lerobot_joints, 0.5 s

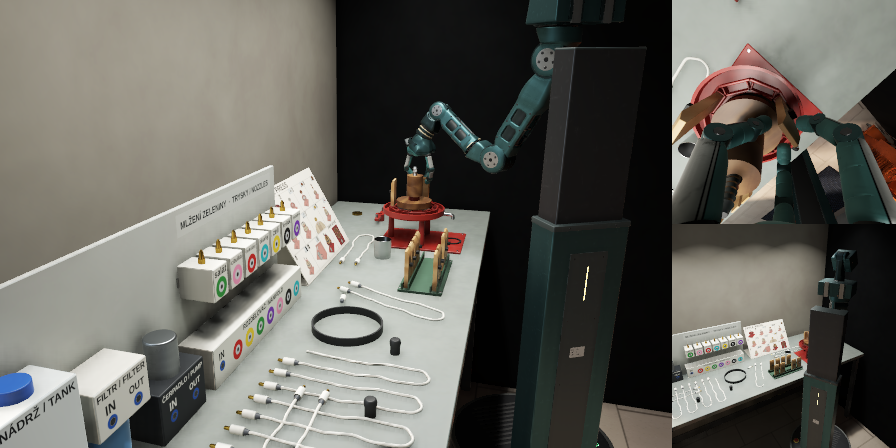R joints -33 21 106 19 -97 147, 433 253 216, 3 -10 -99, -30 -95 9, 34, tips 0 -25 153, 22 13 152, -22 13 153. Torso joints 841. Base. Camera -1422 967 637, 94 -20 -29, -21 -98 -1
{"j1.pos": -32.8, "j2.pos": 21.3, "j3.pos": 106.2, "j4.pos": 19.3, "j5.pos": -97.0, "j6.pos": 146.7, "grip.pos": 23, "thumb_x.pos": 0.0, "thumb_y.pos": -25.3, "thumb_z.pos": 152.7, "index_x.pos": 21.8, "index_y.pos": 12.6, "index_z.pos": 152.3, "middle_x.pos": -22.0, "middle_y.pos": 12.7, "middle_z.pos": 152.7, "t1.pos": 840.6, "forward.pos": 0.0, "left.pos": 0.0, "turn_left.pos": 0.0}

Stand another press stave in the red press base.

{"j1.pos": -36.8, "j2.pos": 24.3, "j3.pos": 119.0, "j4.pos": 14.6, "j5.pos": -105.9, "j6.pos": 160.8, "grip.pos": 23, "thumb_x.pos": 0.0, "thumb_y.pos": -25.3, "thumb_z.pos": 152.8, "index_x.pos": 22.3, "index_y.pos": 13.0, "index_z.pos": 152.3, "middle_x.pos": -22.5, "middle_y.pos": 13.2, "middle_z.pos": 152.3, "t1.pos": 840.6, "forward.pos": 0.0, "left.pos": 0.0, "turn_left.pos": 0.0}
